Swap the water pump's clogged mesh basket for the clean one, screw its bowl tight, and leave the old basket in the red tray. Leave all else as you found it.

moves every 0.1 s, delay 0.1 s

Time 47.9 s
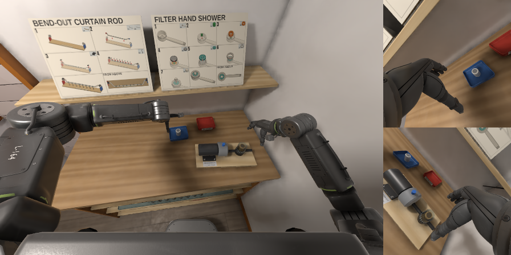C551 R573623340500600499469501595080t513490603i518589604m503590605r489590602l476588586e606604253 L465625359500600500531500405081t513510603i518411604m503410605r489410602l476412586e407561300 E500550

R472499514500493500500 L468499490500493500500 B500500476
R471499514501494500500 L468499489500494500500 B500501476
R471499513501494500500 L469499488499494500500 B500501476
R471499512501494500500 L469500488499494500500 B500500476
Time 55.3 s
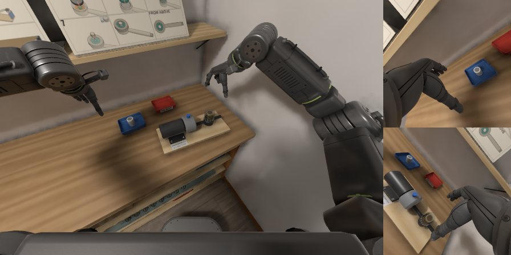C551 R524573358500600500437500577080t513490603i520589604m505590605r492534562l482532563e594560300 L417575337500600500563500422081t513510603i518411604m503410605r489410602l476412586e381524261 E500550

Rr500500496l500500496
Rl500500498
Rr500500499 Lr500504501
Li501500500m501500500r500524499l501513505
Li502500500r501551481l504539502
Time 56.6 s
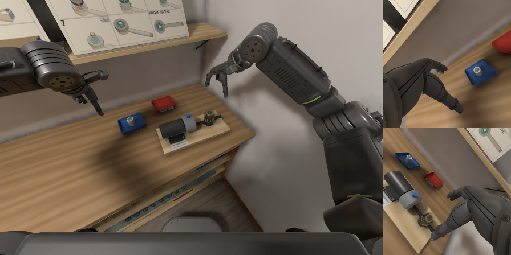C551 R524573358500600500437500578080t513490603i520587605m505589605r492534555l482533550e594560300 L417575337500600500563500422081t513511603i520411604m505410605r492466556l482468552e381524261 E500550

R500509503500524500500i500496500m500495500e504479499 Ll500499499
R500512504500531500500t500503500e501472500 Le502499502
R500514505501536500500t500511501i500493501m500493500r500500499l501500498e495468503
R500515506501538500500t499500500i500499500m500498500r499500500l501500500e490468505
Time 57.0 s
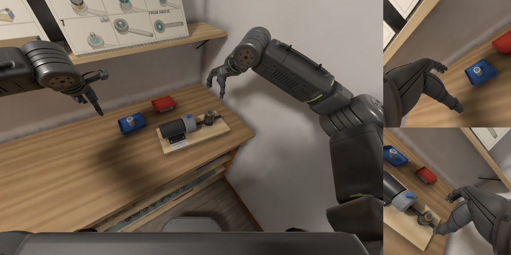C551 R524576360500600499462501593067t513500604i520579605m505581605r492534555l482533550e595551300 L417575337500600500563500422081t513511603i520411604m505410605r492466556l482467550e381524261 E500550

R500515507501539500500t500498500i500501500m500499500r499500500e482467508
R500515507500539500500r500500501l500500501e476464509
R500515506500540500500e470460509
R500515506501540500500e463457508
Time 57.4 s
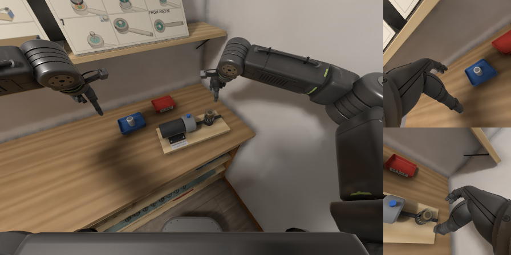C551 R523581362500600499507501600066t513500605i520579606m505579605r491534556l482533550e588539303 L417575337500600500563500422081t513511603i520411604m505410605r492466556l482467550e381523261 E500550

R501515506501540500500e456457507
R502515507501540499500e450462506
R502515506500540499500e446469506
R502516506501540499500e443477505
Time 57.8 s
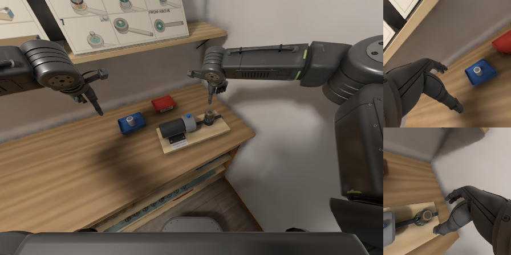C551 R523586364500600499546501589066t513500605i520579606m505579605r492534556l482533550e577528304 L417575337500600500563500422081t513511603i520411604m505410605r492466556l482467550e381523261 E500550

R501518506501540500500e442486505
R501521505501537500500e444495504
R500524502501531500500e453505505
R500525500501523500500e466511505
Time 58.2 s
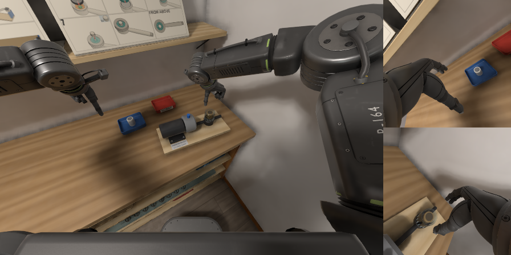C551 R524594367500600499584501554066t513500605i520579606m505579605r492534556l482533550e555522306 L417575337500600500563500422081t513511603i520411604m505410605r492466556l482467550e381523261 E500550

R501524499e479513505
R501519499e489513505
R501512498
R501505499500500500500
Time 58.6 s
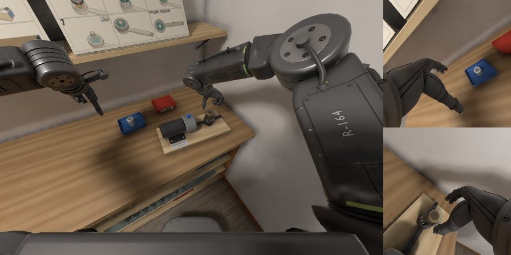C551 R524601367500600500591500541066t513500605i520579606m505579605r492534556l482533550e550525307 L417575337500600500563500422081t513511603i520411604m505410605r492466556l482467550e381523261 E500550

hold
hold
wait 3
R502499498
R503498497
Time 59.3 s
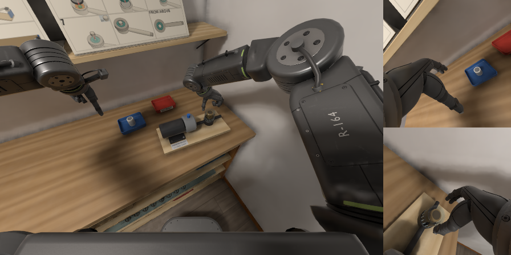C551 R523603367500600500591500541066t513500605i520579606m505579605r492534556l482533550e550526308 L417575337500600500563500422081t513511603i520411604m505410605r492466556l482467550e381523261 E500550

hold
R502499498
hold
hold
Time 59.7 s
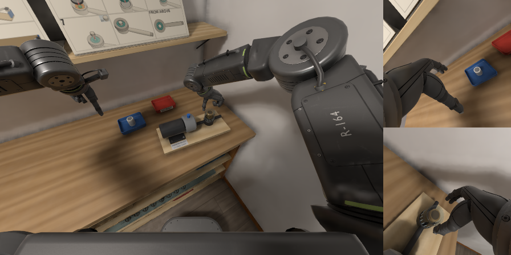C551 R524602367500600500591500541066t513500605i520579606m505579605r492534556l482533550e550525307 L417575337500600500563500422081t513511603i520411604m505410605r492466556l482467550e381523261 E500550

R500507499t500503500i500497500m500497500
R499514500t500511501i500495501m500494500r500500499l500500499
R499522500t500501500i500499500m500498500
R500526500t500504500i500498500m500498500
R501526499t501518498i500491500m500491499r500500498l500500499
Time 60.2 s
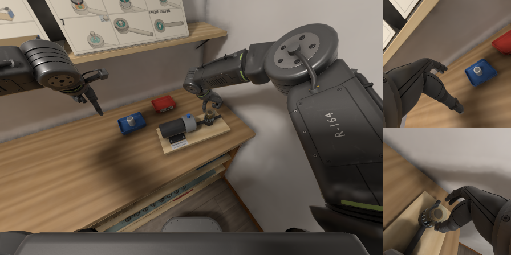C551 R523608367500600500591500541058t513505605i520576606m505575605r492534555l482533550e549530309 L417575337500600500563500422081t513511603i520411604m505410605r492466556l482467550e381523261 E500550

R501522498t500502500i500498500m500495500r500500501l500500501
R501514498500500500500t500502499i500498499m500495500r500500501
Rt501508499i500498500m500496500r500500501l500500501
Rt502528494i499488499m500487497r500500498l501500498
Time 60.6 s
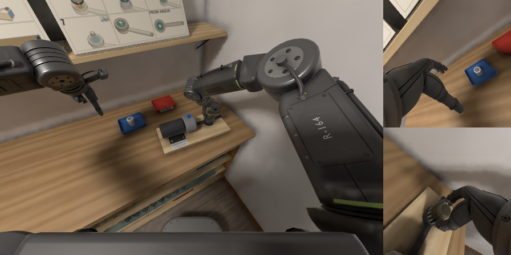C551 R523614367500600500591500541049t513509605i520572606m505571605r492534555l482533550e548533310 L417575337501600500563500422081t513511603i520411604m505410605r492466556l482467550e381523261 E500550

Rt504543484i499479497m499479493
Rt505545481i498478496m499477492r500500497
Rt506546480i498475495m499474492l501500498
R502500500500499500500r500500498
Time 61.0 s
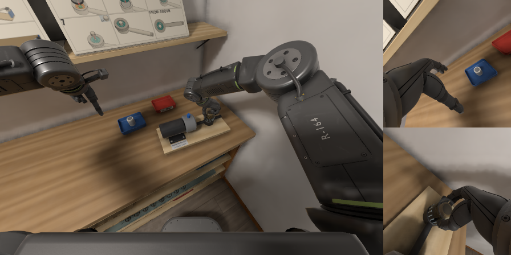C551 R523615367500600500591500541043t512513604i520570606m504569605r492533553l483533548e548533310 L417575337501600500563499422081t513511603i520411604m505410605r492466556l482467550e382523261 E500550

R502500499500496500500t506546479r500500498l500500498
R501500499500492500500r500500498l500500498e501496499
R501500499500488500500
R501500499500483500500r500500498l500500498e514496499
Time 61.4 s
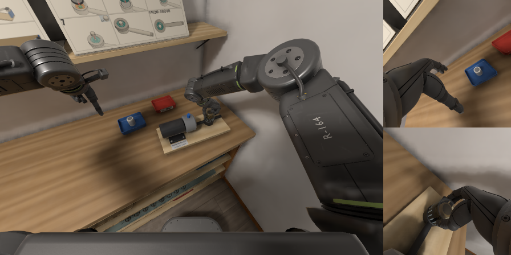C551 R523615367500600500589500546043t513513605i519570606m504568605r492533551l482533546e549533310 L417575337500600500563500422081t513511603i520411604m505410605r492466556l482467550e381523261 E500550

R501500500500478500500e521499500
R501500500500471500500e531502500
R500500501500463500500t499546479m502477492r500501499l500501499e541506499
R500500501500454501500e552511497
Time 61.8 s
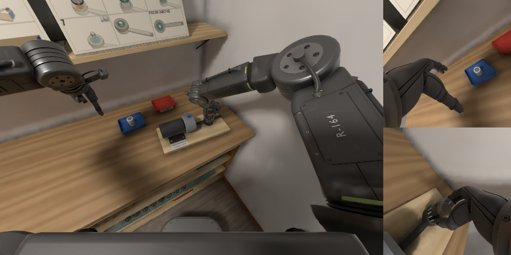C551 R524615367500600499574500568042t519513605i518570605m502566605r492533549l482533544e555531310 L417575337500600500563500422081t513511603i520411604m505410605r492466556l482467550e381523261 E500550

R499500501500445501500e562518493
R499500500501439501500t498546479r499501499l500501499
R499500499501436501500
R499500499501435501500e547515486
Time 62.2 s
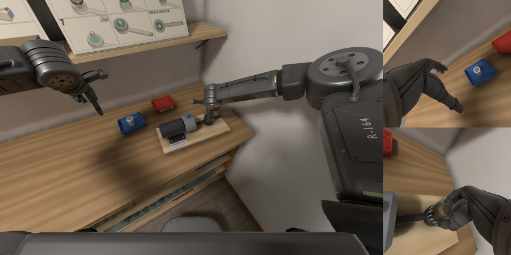C551 R523615367500600499520501598043t511513604i519570606m504568605r492535548l482534543e573535308 L417575337500600500563500422081t513511603i520411604m505410605r492466556l482467550e381523261 E500550

R500500498500436501500
R500500498500439501500m500474491r500501499l500501500
R500500499501443501500
R500500499501447501500
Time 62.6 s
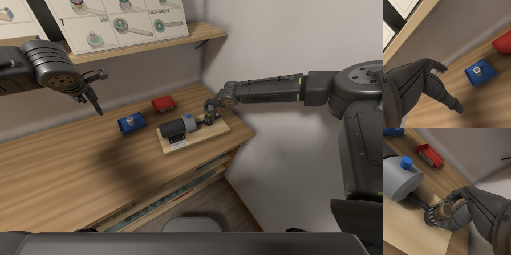C551 R523615367501600499443502582043t507514604i520569606m505570605r491535547l481535543e588540303 L417575337500600500563499422081t513511603i520411604m505410605r492466556l482467550e381523261 E500550

R500500499501446501500t510545480m500473491
R499500499500441501500e494546505
R499500499499437502500t511545479r500501500
R499500498499436502500
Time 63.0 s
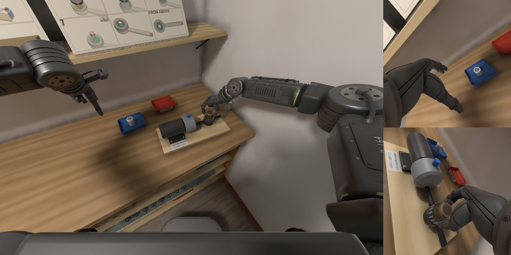C551 R524615368502600500408502539043t508514604i520569606m506569605r491536547l481535543e589550303 L417575337500600500563500422081t513511603i520411604m505410605r492466556l482467550e381523261 E500550

R498500496499445502500
R498500496499458502500
R499500496499474501500t510546479
hold
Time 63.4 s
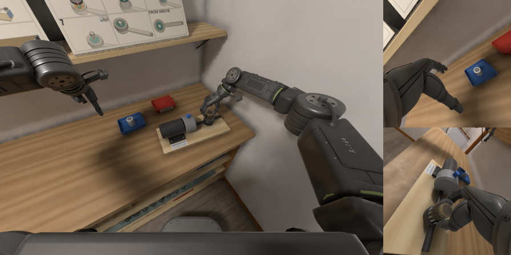C551 R523615368500600500402500480043t509513604i520569606m506568605r491536547l481536543e577559308 L417575337500600500563499422081t513511603i520411604m505410605r492466556l482467550e381523260 E500550

hold
R500500495
hold
hold
R501499498500500500500t510547478m499475491
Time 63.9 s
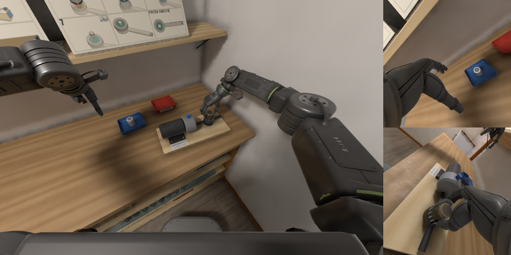C551 R523614367500600500404500474043t510512604i520569606m506568605r491536547l481536543e573560308 L417575336500600500563499422081t513511603i520411604m505410605r492466556l482467550e381523260 E500550

hold
hold
hold
R501499498
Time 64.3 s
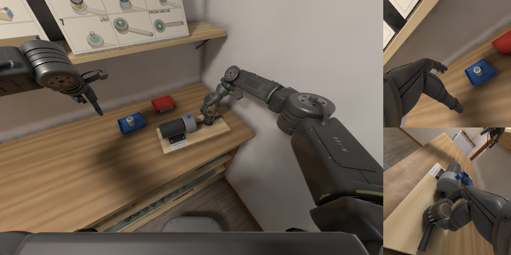C551 R524614368500600500404500473043t512512604i520569606m506568605r491536547l481536543e573560309 L417575337500600500563499422081t513511603i520411604m505410605r492466556l482467550e381523260 E500550

hold
hold
hold
R500500495500497500500t507540485i498481496m499480494
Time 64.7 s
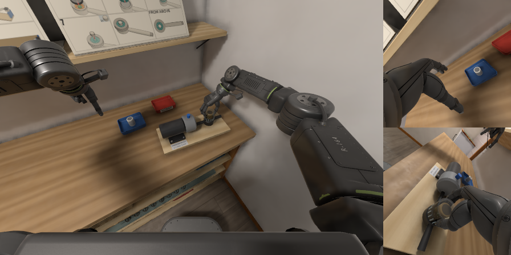C551 R524614368500600500404500473043t513513604i520569606m506568605r491536547l481536543e573560309 L417575337500600500563499422081t513511603i520411604m505410605r492466556l482467550e381523260 E500550

R500500494500495500500t502516497i499492499m499492498
R500500494500498500500t500499500i500501500m500501500
R500500496500505500500
R501500497500522500500t501500500i501502500m501502500
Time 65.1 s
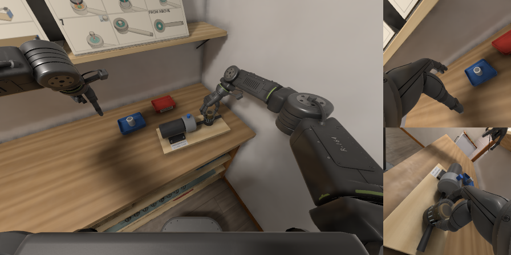C551 R523615367501600500404501471047t512510604i520570605m505569605r491536547l481536543e572560309 L417575337500600500563499422081t513511603i520411604m505410605r492466556l482467550e381523260 E500550

R502500498500539500500t502500500i500503500m501502500
R502500498500555500500t502497499i500505500m500505500r500500501l500500501e547485483
R501499498500564501500t501490499i500509500m500510500r500498503l500498502
R500499498501563502500t500494500i500507500r500497504l501497503e528463487
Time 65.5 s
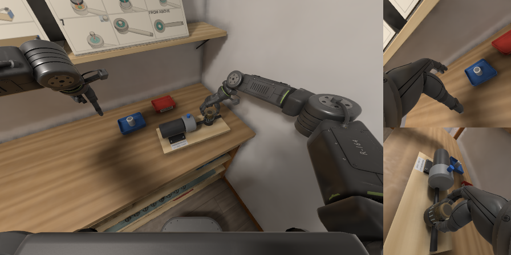C551 R524615368503600500401503517053t513508604i520574606m506573605r491536548l481535543e583558306 L417575337500600500563500422081t513511603i520411604m505410605r492466556l482467550e381523261 E500550

R499498497501558503500t500498501i500503500m500504500r500499504l500499503
R499498497501553503500i500498500m500498500r500500503l500500502e500464498
R499499497501553502500t500502500i500496500m499495500r500500503l500500501e497482500
R499499498501554501500i500495500m499495500l501500501
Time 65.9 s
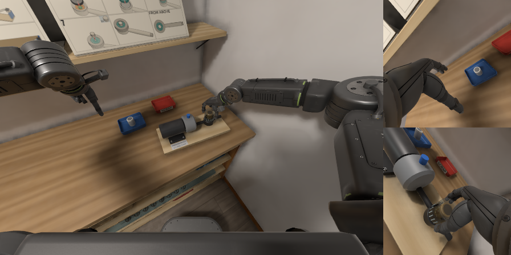C551 R524615367502600499434502575062t513503605i520578606m506578605r492534552l481534547e590545303 L417575337500600500563499422081t513511603i520411604m505410605r492466556l482467550e381523261 E500550

R500498500501559501500t500501500l501500501
R500497501502565500500m500498500r500500502l500500501
R500498501502569500500l500500501e460500517
R499499500502572499500l500500501e442487519
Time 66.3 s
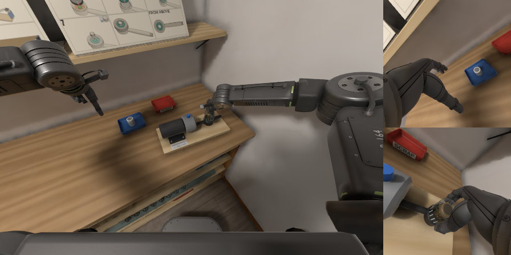C551 R523615367500600498498502600057t513504604i520574606m505574605r492534554l482533548e586545305 L417575337500600500563500422081t513511603i520411604m505410605r492466556l482467550e381523261 E500550

R500499499501572499500l500500501e427475517
R501498499501573498500i500501500l501499502e422478512
R501496499501560498500t500505500i500496500m500495500e432486507
R500496498501541499500e454494503
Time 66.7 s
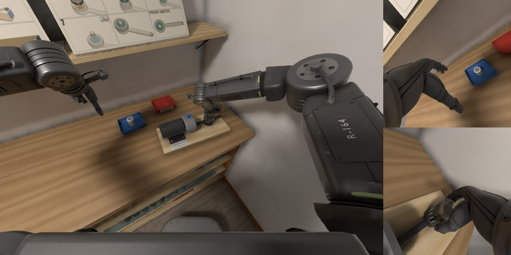C551 R524616368499600499573501569056t513505605i520574606m505574605r492534555l482533549e565539310 L417575337500600500563500422081t513511603i520411604m505410605r492466556l482467550e381523261 E500550

R500497498500524500500m500495500e471498501
R501499498500514500500t500504500i500496500m500495500
R501499499500509500500t500499500i500496500m501500500e486500500
R501499499500506500500t500501500i499500500m500499500
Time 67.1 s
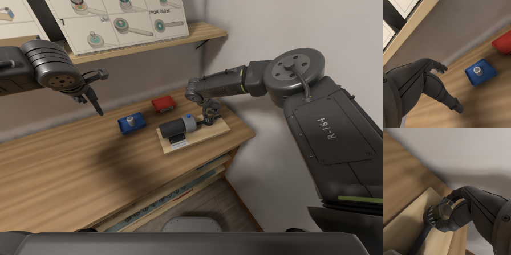C551 R524615367500600500590500543048t512508605i520569606m505569605r492534555l482532550e552537311 L417575337500600500563500422081t513511603i520411604m505410605r492466556l482467550e381523261 E500550

R500499499500492500500t501511499i499497499m500496499r500500499l500501499
R501499499500472500500t501519497i499492499m499491498r500500497l500500498e515487497
R502499498499452500500t502523496i499488498m500488497e538490496
R501499498499438500500t501522496i499489499l501500498e557499494
